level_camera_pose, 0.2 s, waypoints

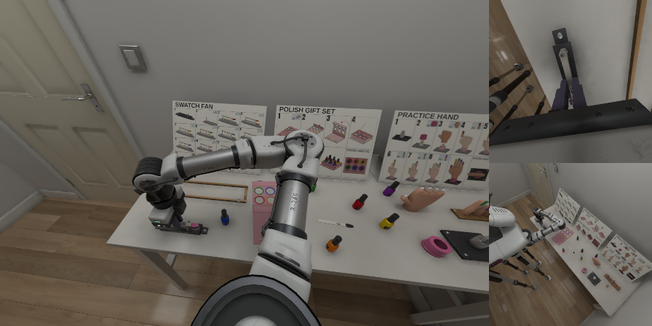R -219 501 268, 0 100 0, 11 0 99, 9. Base. Camera 545, 0 67 74, 100 0 0
R445625317500600500511500599009 B500500500

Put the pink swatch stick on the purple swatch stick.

R445626317500600500511500599000
